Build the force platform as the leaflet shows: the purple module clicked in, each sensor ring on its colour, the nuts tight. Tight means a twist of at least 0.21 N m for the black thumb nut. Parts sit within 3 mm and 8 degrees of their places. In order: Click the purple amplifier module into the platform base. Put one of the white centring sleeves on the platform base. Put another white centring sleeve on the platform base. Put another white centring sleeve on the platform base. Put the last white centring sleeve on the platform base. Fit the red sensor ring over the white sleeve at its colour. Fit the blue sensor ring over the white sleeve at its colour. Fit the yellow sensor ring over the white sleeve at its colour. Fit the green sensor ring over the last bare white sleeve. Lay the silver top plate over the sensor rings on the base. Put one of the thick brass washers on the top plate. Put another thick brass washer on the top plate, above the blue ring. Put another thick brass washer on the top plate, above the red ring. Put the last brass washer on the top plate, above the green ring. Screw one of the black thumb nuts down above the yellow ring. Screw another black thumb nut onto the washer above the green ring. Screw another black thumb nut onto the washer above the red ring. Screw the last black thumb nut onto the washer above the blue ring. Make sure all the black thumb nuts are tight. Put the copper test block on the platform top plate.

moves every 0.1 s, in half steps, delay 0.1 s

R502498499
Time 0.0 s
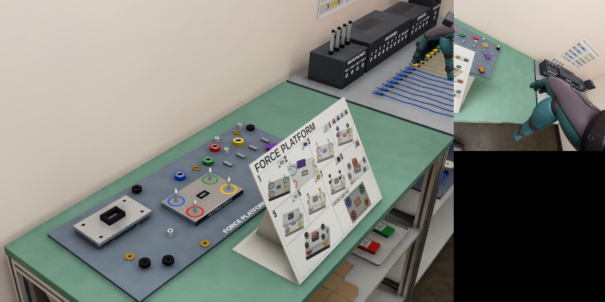C532 R634651601500600500449500586096t515488623i521606624m504606625r487607622l472604602e643533523

Rm500498500
Ri498500500m500481499r500489501l500498501
Ri496500500m500456485r500458494l502476507
Ri495500500m502445462r502437467l506446496
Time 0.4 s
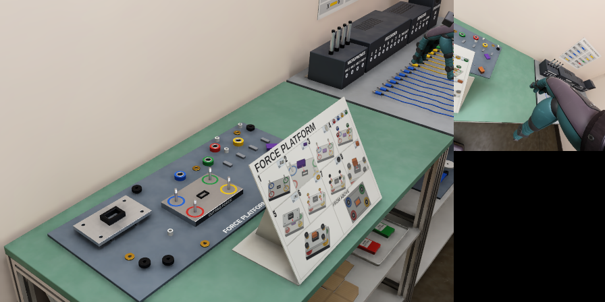C532 R634651601500600500449500586096t515488623i520606624m504594625r487600622l472602603e643533523

Rm502458456r503449447l507439468
Ri498500500m502482469r502476456l505461455
Rr501496479l501489465
Rm500499494l500501483
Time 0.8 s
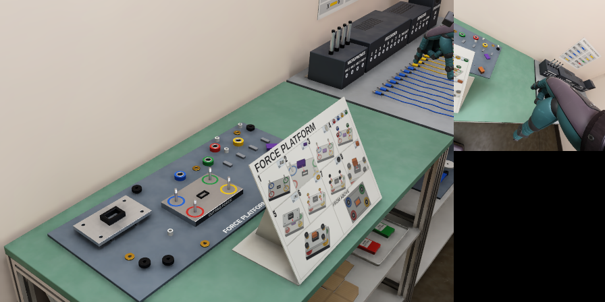C532 R634651601500600500449500586071t515488623i516604624m506544580r490540572l479538570e643533523

Rt500501500i500499500m500500495r500501495
Rt500511501i500489501r500501496l501500497
R503496498t500514501i500488501
Rt500515501i500485501
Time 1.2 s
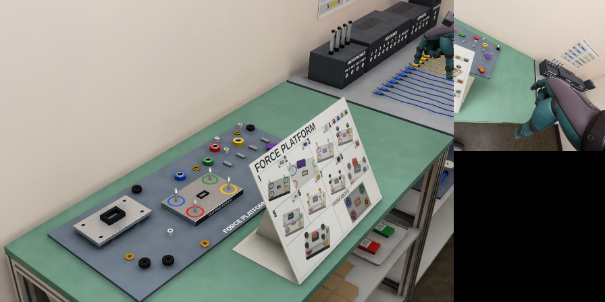C532 R634651601500600500449500586062t515494624i516598625m506544574r490540567l479539560e643533523

Rt500513500i500486500
Rt500513500i500487500
Rt500513500i500488500
Rt500502500i500498500
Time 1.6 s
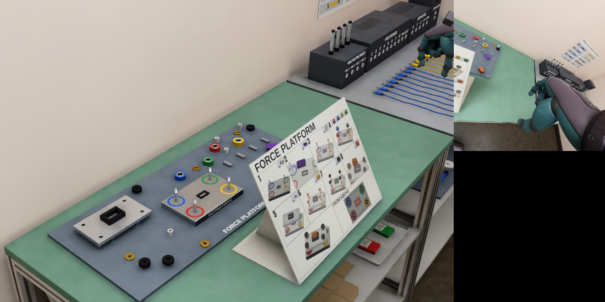C532 R634651601500600500449500586036t515511624i516581625m506544574r490540566l479539560e643532522

Rt501512499i501488499m500500498r500500498l500500498
Rt500502500i500496500m501500500r500500499l500500499
Rt499503500i499497500
Rt500507499i500493499
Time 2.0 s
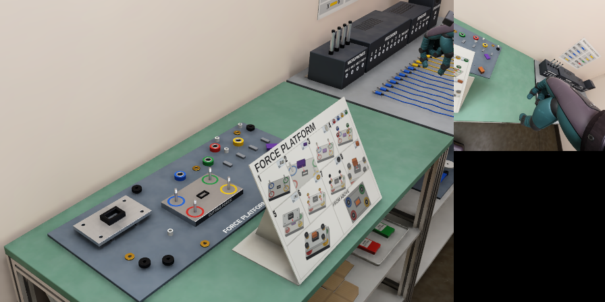C532 R634651601500600500449500586024t515519624i516572625m506544574r490540565l479539559e643532522

R503498496t501521495i502479494m500500497r500501498l500500498
Rt500506499i500495499m499500499r500501500l500500501
Rt500493501i499510502m499500501r500500501
Rt499487503
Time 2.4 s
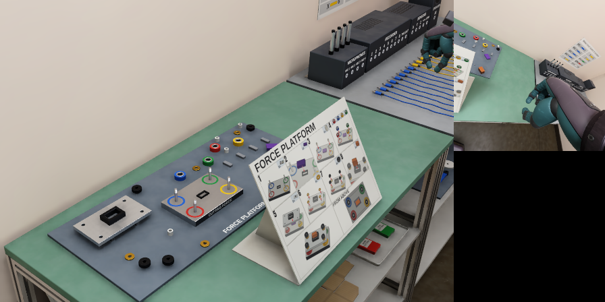C532 R634651601500600500449500586007t516531622i516561623m506544572r490541565l479539559e644532522

hold
hold
B501500501
B505503510
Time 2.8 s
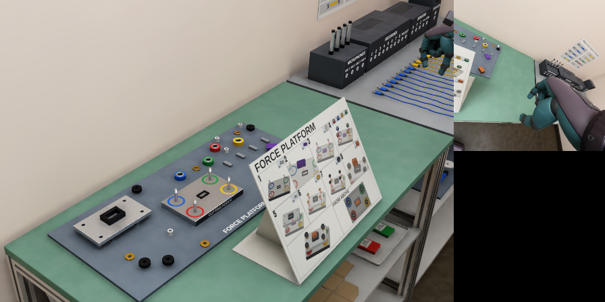C532 R634651601500600500449500586024t515520625i515574626m506544574r490540566l479539560e644532522

B512507526
B519512543
B525516556
B529519564
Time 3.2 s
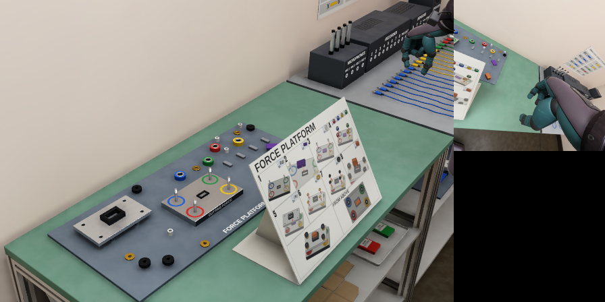C532 R618650600500600500441500581024t515519625i515574626m506544574r490540566l479539560e637532523

B531520568
B530520566
B527518559
B521514548
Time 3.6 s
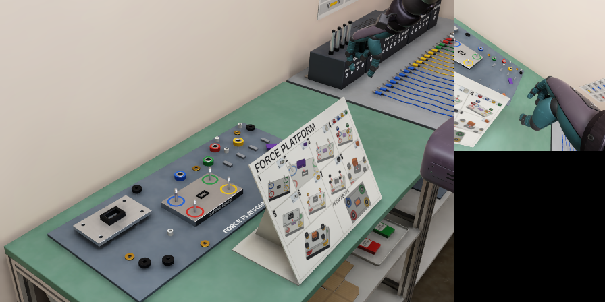C532 R586651596500600500428500569024t515520625i515574626m506544574r490540566l479539560e617532522

B515509533
B507504516
hold
hold
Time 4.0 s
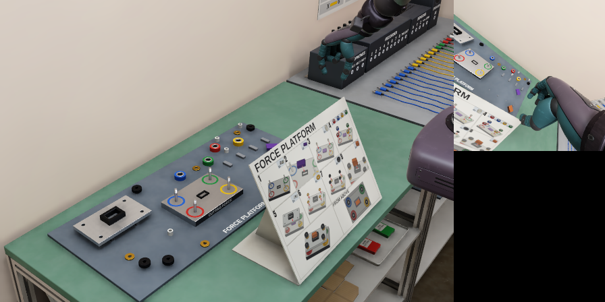C532 R568651590501600500421500561024t515520625i515574626m506544574r490540566l479539560e606532519

hold
hold
R500500500
R501498504502502500500
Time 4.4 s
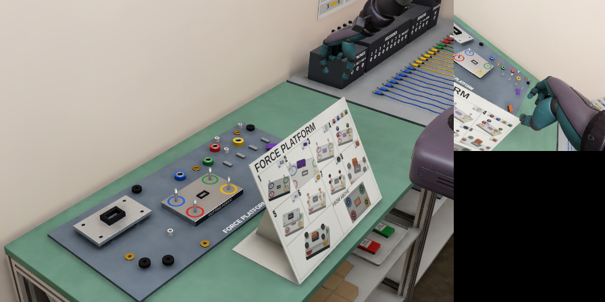C532 R569651590500600500421500562024t515520625i515574626m506544574r490540566l479539560e606532520

R495500521504506499500
R480500547508512499500
R464504578512522498500e458520534
R448510604516530500500e444530546
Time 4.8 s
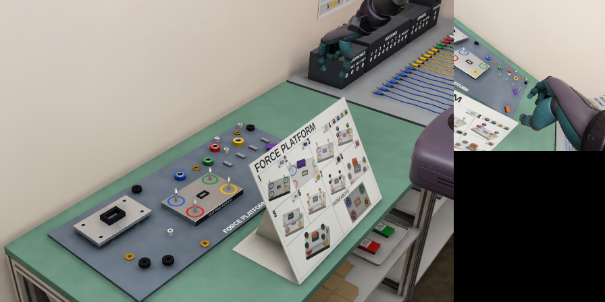C532 R567651594501600502424499565024t515520625i515574626m506544574r490540566l479539560e605533521

R434518620518538500500e433542560
R425530627516546502500e425554571
R418544624512552502500e422566577
R417562614507556505500e423576583
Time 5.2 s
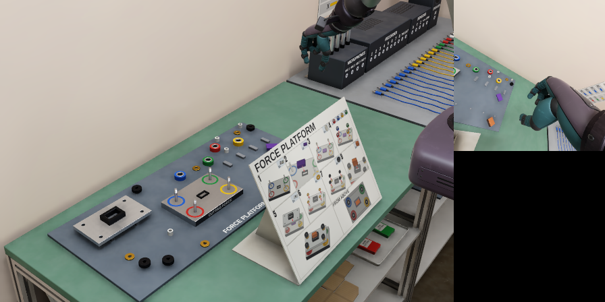C532 R558653610502599510436494576024t515520625i515574626m506544574r490540566l479539560e595539529

R419576598501558508500
R427586575495560509500
R439594553489558508500
R450594533487552508500e446586560
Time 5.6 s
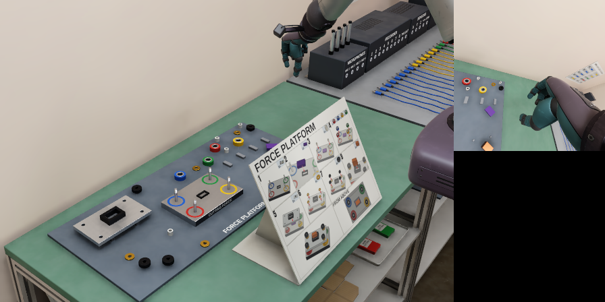C532 R544666628503599510466492594024t515520625i515574626m506544574r490540566l479539560e584550543

R462586517485544506500e458576548
R473568506487532506500
R484544500490522503500
R494522499
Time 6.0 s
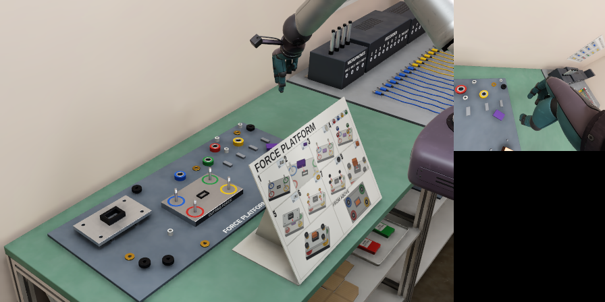C532 R537679631501600502488499599024t515520625i515574626m506544574r490540566l479539560e578563552

hold
hold
hold
R502504500
R502524500
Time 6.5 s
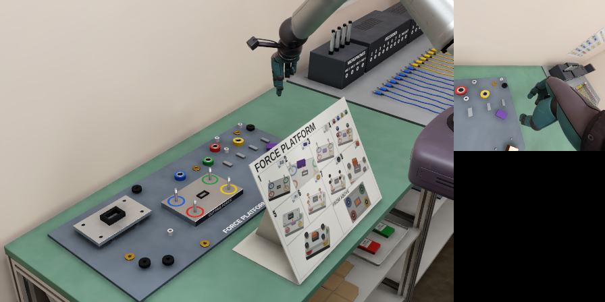C532 R537681631500600500492500600024t515520625i515574626m506544574r490540566l479539560e576565553

R502552498
R502590498
R502622498500500502500
R502642498
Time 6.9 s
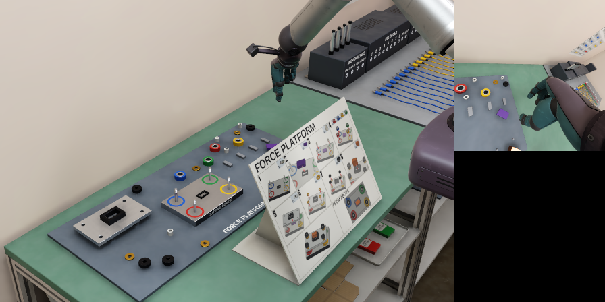C532 R537688631501600500492500600024t515520625i515574626m506544574r490540566l479539560e573570554

R502648498
R502630500
R502604500
R502566500
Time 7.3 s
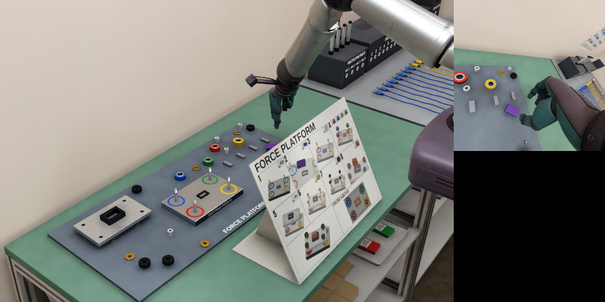C532 R537710631500600500492500600024t515520625i515574626m506544574r490540566l479539560e562588553

R502534498500500502500
hold
hold
hold
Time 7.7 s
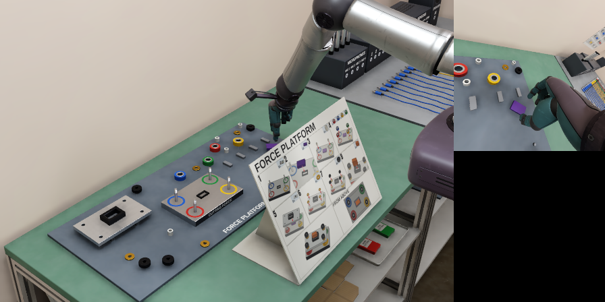C532 R536719631499600500492500600024t515520625i515574626m506544574r490540566l479539560e559596553

hold
R502516502
R502534502
R502550502500498498500
R502554502
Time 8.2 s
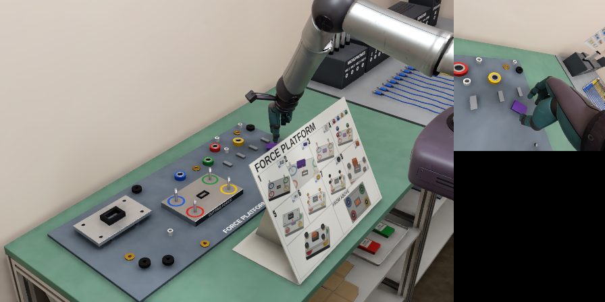C532 R536721631499600500492500600024t515520625i515574626m506544574r490540566l479539560e558599553

R502546502
R502534500
R502522500
hold
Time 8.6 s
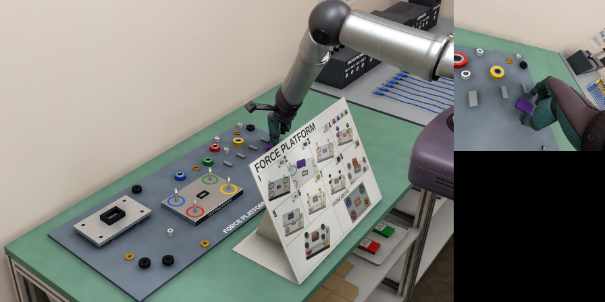C532 R537729631500600500491500600024t515520625i515574626m506544574r490540566l479539560e557606554

hold
hold
hold
Rt500506500i499495500
hold
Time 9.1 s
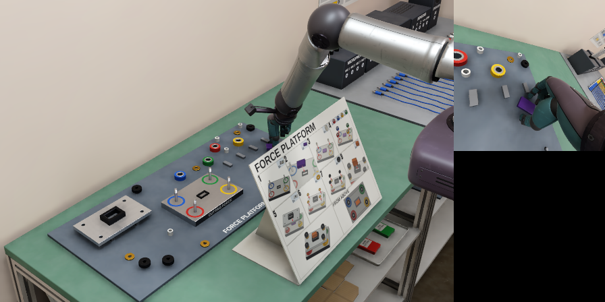C532 R536730631500600500491500600024t515520625i515574626m506544574r490540566l479539560e557607553

Rt500506500i500494500
Rt500505500i500494500
Rt500505500i500494500
Rt500505500i500494500
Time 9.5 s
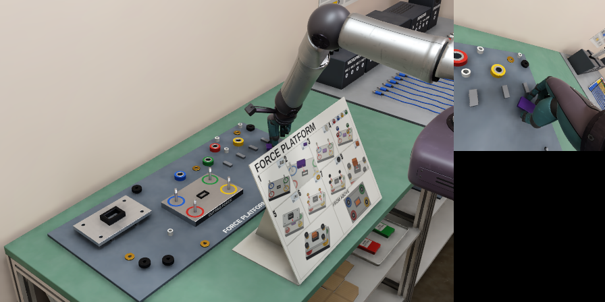C532 R536730631500600500491500600016t515526625i515569626m506544574r490540566l479539560e557607553

Rt501506498i501493498
Rt502519494i503480493m500500497r500500498l500500498
Rt504531487i506469486r500500497l501500497
Rt504536484i507466483m500500497
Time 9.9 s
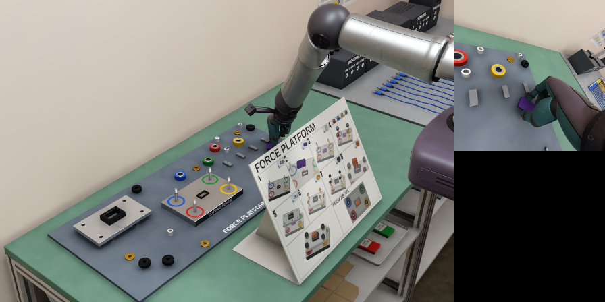C532 R536730631500600500491500600011t515528624i515564625m506544574r490540566l479539559e557607553

Ri507466483m500500497r500500497l501501497
Rm500500497r500500497
Rm500500497l500500498
Rm500500497r500500497l500500498
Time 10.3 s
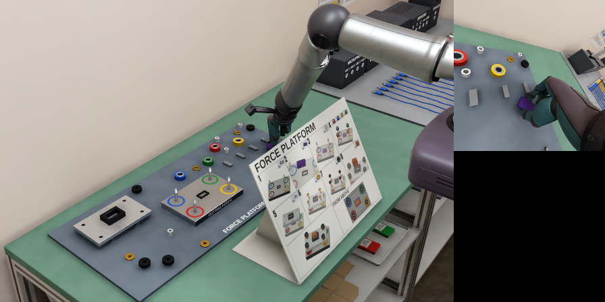C532 R536730631500600500491500600009t515530624i515564625m506544570r490540562l479540556e557607553

R502486498
R502464498m500500497r500501497l500501498
R497432494500496502500
R492402483500486500500m500500497l500501498
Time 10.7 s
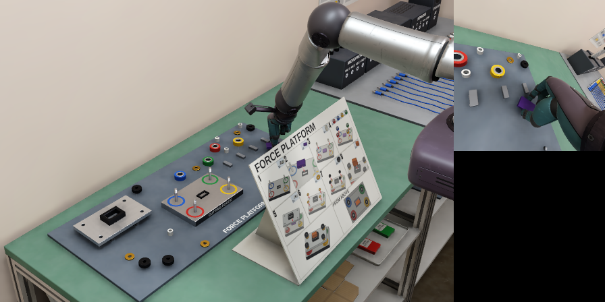C532 R536729631500600500491500600009t515530624i515564625m506544567r490540559l479540553e557606553

R472396459500476500500r499501498
R450412426500468500500
R428444399500462500500m500501499l500501499
R413470381500460500500r500502499
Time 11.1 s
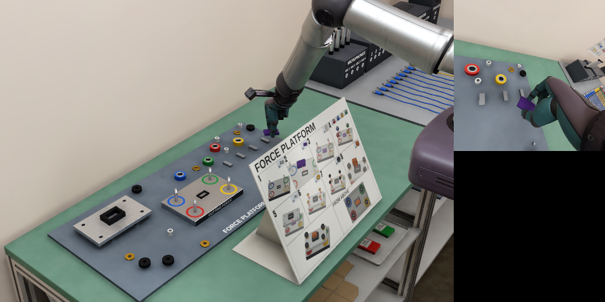C532 R533714626500600500481500598009t515530624i515564625m506544564r490542556l478541551e557592548

R408488373500460500500
R405496370500460500500e461502392
R405498370500460500500e468504395
R407498369500460500500e474506401
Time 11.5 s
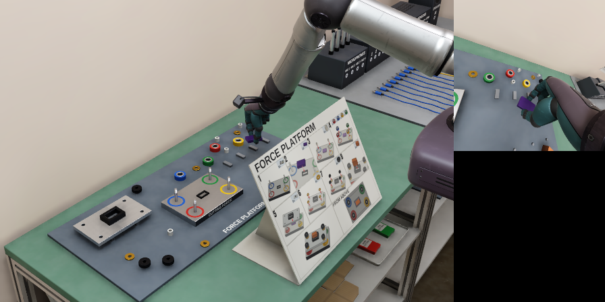C532 R518710607500600500460500592010t515530624i515564625m506545563r490543556l478542551e551589532

R407498369500460500500e482504412
R407498369498462500500e487502423
R408500371498462500500e493498436
R410500375498462502500e495500448
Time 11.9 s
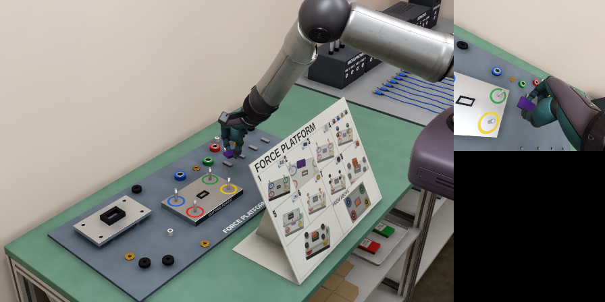C532 R503710587500600500441500581010t515530624i515564625m506545563r490543556l478542551e547590517

R420504388500466502500
R435510410500472502500
R455512438500480500500
R477508465500488500500
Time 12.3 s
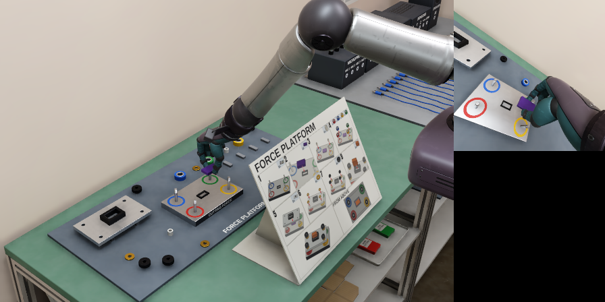C532 R489711568500600500427500568010t515530624i515564625m506545563r490543556l478542551e546590509

hold
hold
hold
hold
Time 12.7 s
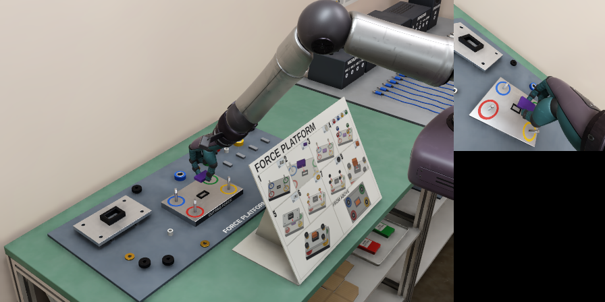C532 R486712564500600500424500564010t515530624i515564625m506545563r490543556l478542551e546591508

hold
R502518502
R501538504
R501554504500498500500
R499556504
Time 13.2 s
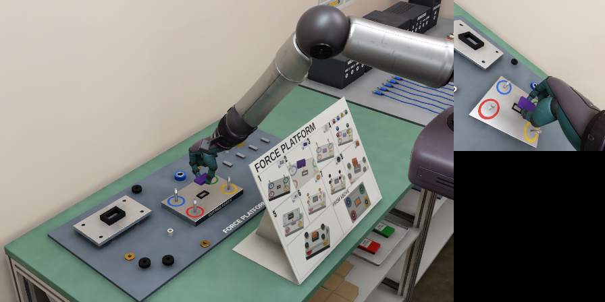C532 R486715564500600500424500564010t515530624i515564625m506545563r490543556l478542551e546594508

R500546502
R500534500
R502524500
R502520500
